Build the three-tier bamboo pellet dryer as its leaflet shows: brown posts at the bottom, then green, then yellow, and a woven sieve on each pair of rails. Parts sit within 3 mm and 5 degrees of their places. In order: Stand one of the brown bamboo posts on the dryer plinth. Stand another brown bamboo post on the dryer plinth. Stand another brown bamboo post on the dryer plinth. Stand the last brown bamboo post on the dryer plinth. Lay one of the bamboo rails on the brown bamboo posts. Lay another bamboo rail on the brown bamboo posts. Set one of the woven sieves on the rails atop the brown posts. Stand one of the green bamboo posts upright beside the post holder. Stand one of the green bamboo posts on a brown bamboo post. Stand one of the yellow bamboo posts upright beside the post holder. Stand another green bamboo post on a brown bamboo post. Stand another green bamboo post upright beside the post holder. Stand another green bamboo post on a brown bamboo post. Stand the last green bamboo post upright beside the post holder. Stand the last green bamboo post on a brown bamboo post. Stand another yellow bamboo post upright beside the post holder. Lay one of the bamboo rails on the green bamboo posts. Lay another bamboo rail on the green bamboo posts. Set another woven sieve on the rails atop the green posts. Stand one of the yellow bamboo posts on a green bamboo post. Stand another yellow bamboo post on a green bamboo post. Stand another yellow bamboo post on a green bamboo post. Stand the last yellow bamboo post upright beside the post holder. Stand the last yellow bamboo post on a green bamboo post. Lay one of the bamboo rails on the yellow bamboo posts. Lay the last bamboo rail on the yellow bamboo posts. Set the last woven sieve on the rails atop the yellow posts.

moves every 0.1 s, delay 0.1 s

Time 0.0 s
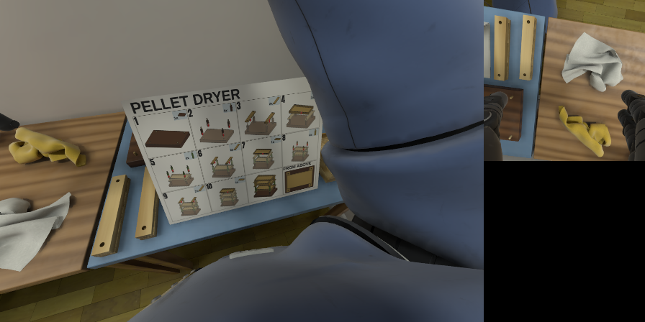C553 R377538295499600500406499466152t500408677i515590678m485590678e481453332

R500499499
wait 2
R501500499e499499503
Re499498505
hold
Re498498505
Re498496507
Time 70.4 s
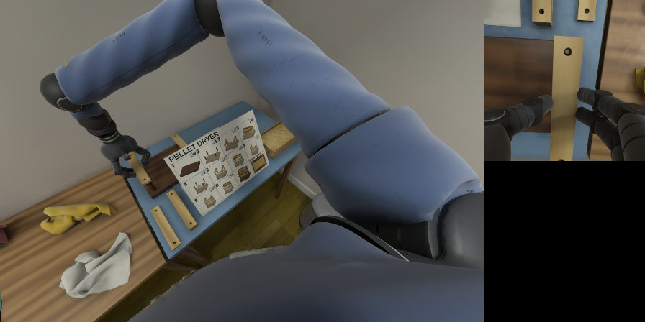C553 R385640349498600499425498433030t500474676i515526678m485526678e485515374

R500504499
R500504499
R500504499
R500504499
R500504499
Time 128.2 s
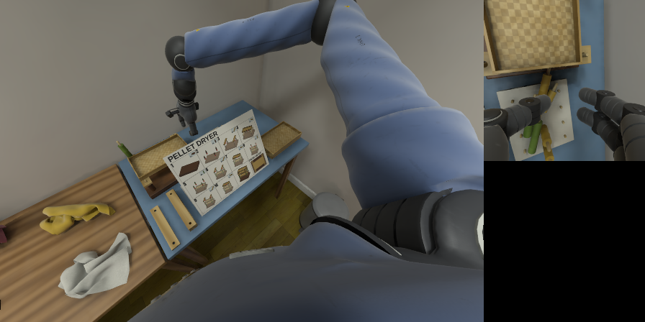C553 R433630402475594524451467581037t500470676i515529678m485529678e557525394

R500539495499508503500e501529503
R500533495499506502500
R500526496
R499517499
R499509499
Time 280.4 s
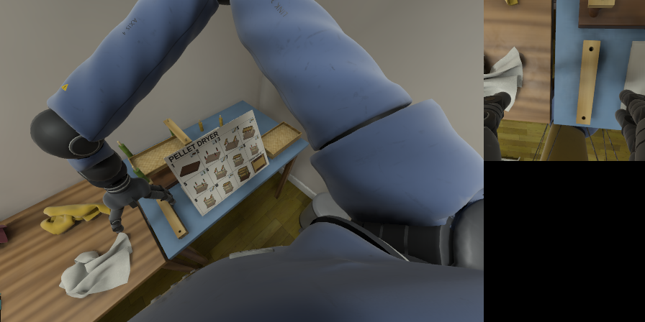C553 R415632300494600495576508565150t500413677i515586679m485586679e490498371

R508462513502500497500t500510500i500490500m500489500
R509479514502500496500t500508500i500489500m500488500
R508497512502500496500t500506500i500488500m500488500
R506518510502500497500t500506500i500489500m500488500
R504534507t500506500i500489500m500488500
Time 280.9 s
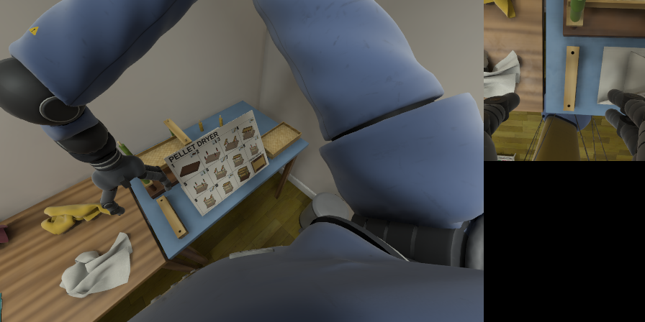C553 R419617307498600498576503565120t500426677i515568678m485569678e498485370

R503545504501500499500t500507500i500488500m500488500
R502550502t500508500i500488500m500488500e483533506
R501550500t500509500i500488500m500488500
R500544498501500500500t500509500i500488500m500488500
R500534498t500509500i500488500m500488500
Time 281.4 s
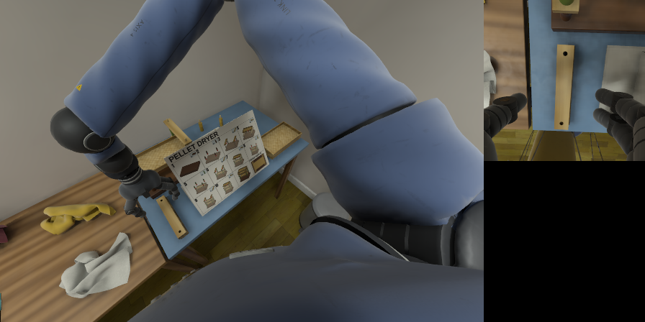C553 R421641310500600499576500565092t500437677i515551678m485552678e490501373

R500523499t500510500i500495500m500495500
R500511499t500509500i500495500m500495500
Rt500511500i500497500m500496500
Rt500512500
Rt500503499i500496499m500496499
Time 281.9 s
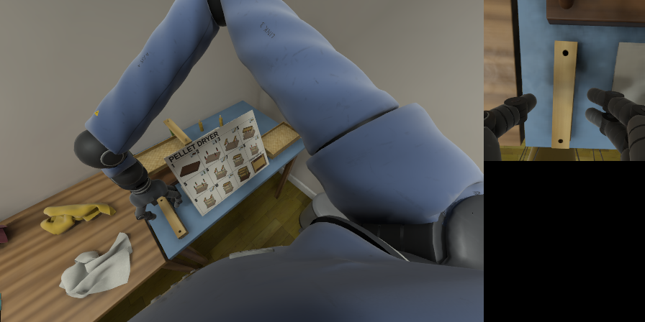C553 R421652310500600500576500565067t500451677i515540678m485541678e486510374

Rt500509498i500491498m500491498
R500500499t500502500i500498500m500498500
R499506499t500509499i500496500m500496500
R499512499t500500501i500505501m500505501
R499516499
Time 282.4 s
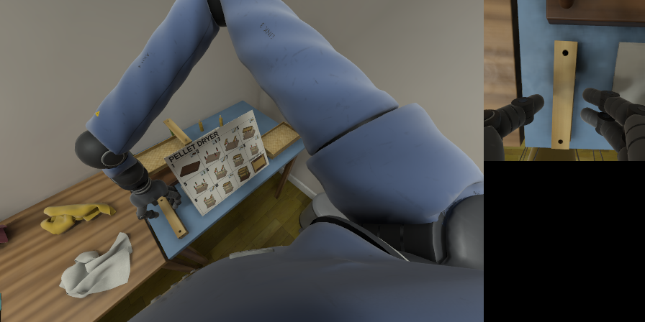C553 R421653310500600500576500565052t500461676i515535678m485535677e486510374

R499518498
R500516498i500502500
R500510499t500504500i500496500m500496500
R500505499t500505500i500495500e499503500
R500502499t500505500m500495500
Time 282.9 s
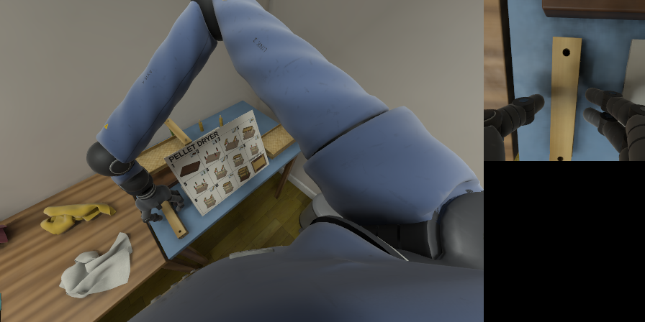C553 R421662310500600500576500565055t500461677i515538678m485538678e484517374

Rt500505500i500495500m500495500
Rt500505500i500495500m500495500
Rt500505500i500495500m500496500
Rt500505500i500495500m500496500
Rt500505500i500495500m500496500
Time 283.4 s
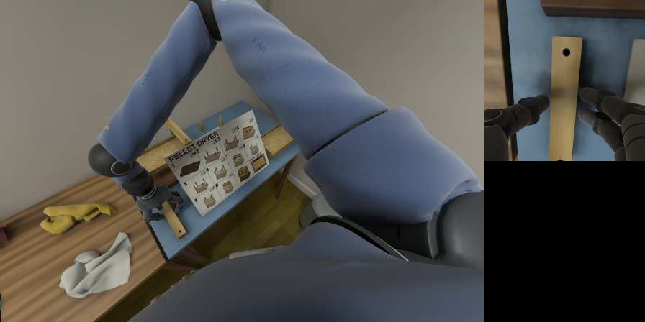C553 R421663310500600500576500565039t500469677i515530678m485530678e483517374

Rt500505500i500495500m500496500
Rt500500499i500501500m500496500
Rt500505498i500497499m500498499
Rt500513495i500491497m500492497
Rt500521493i500484495m500486496
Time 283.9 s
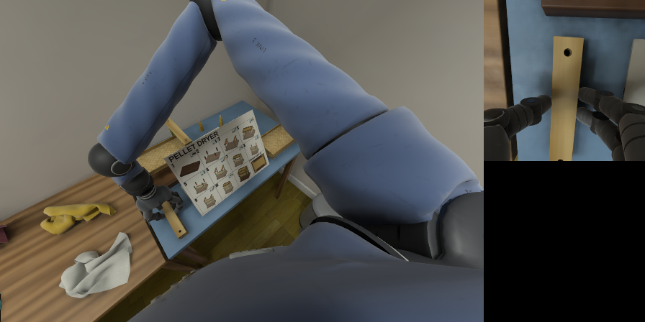C553 R421663310500600500576500565033t500472676i515528678m485527678e483517374

Rt500521492i500483494m500484495
Rt500520493i500483495
hold
R500497499
R500490499
R500480499
R499467499
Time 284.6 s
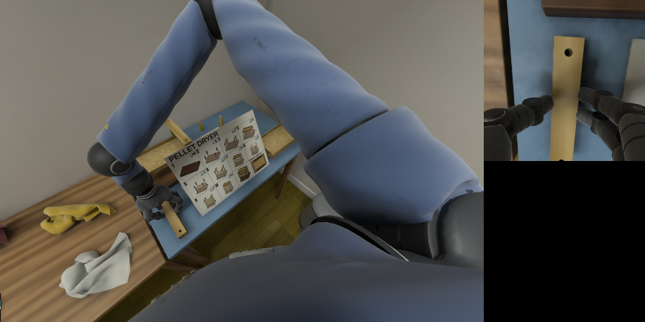C553 R421662310500600500576500565030t500474676i515527678m485527678e484516374

R499457500
R499451499e515465496
R499447499e517460494
R499444500
R498444501
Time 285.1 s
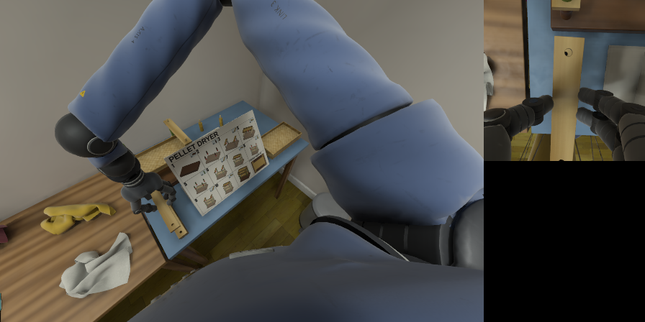C553 R421638310500600500576500565030t500474676i515527678m485527678e491498372

R494447507
R488451516
R479462527e513478493
R473475536500499499500e505486494
R469487541e497496497
